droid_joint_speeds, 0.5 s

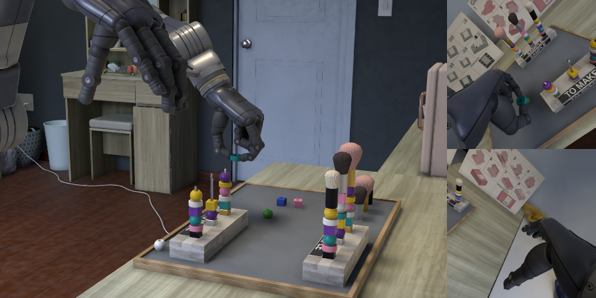R joints 0 28 12 119 2 -111 -12, 460 -244 1098, 0 0 -100, 100 0 0, 96, tips 15 -12 123, 21 106 124, 4 106 125, -13 107 122, -28 104 102. L joints 80 52 -118 114 18 -56 45, 418 196 921, 1 0 -100, -99 16 -1, 7, tips 18 -31 107, 18 -62 108, 6 -44 64, -10 -42 57, -22 -41 52. Torso joints 698. Base. Camera 822 -856 1198, -37 90 -22, 92 38 1

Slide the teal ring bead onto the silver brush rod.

[0.00, -0.01, 0.00, 0.00, 0.00, 0.00, 0.00, 0.00, 0.000, 0.000, 0.000, 0.000, 0.000, 0.000, 0.000, 0.000, 0.000, 0.000, 0.000, 0.000, 0.000, 0.000, 0.000, -0.76, -0.09, 0.37, -0.01, 0.11, -0.29, -0.07, 1.00, 0.000, 0.000, 0.000, 0.000, 0.000, 0.000, 0.000, 0.000, 0.000, 0.000, 0.000, 0.000, 0.000, 0.000, 0.000, 0.001, 0.000, 0.000, 0.000]
